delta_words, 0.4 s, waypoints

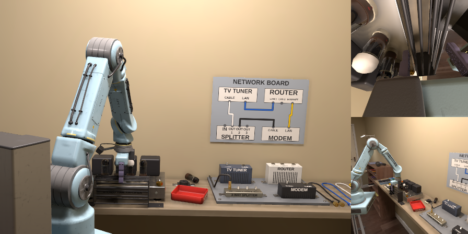R -187 433 1366, -1 100 1, 6 1 -100, 68. Base. Camera 546, 1 15 99, 100 -3 0

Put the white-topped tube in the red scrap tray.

R left 1 up 42 away 11 tipaway 12 ccw 24 tipleft 8 close 31 B500500500
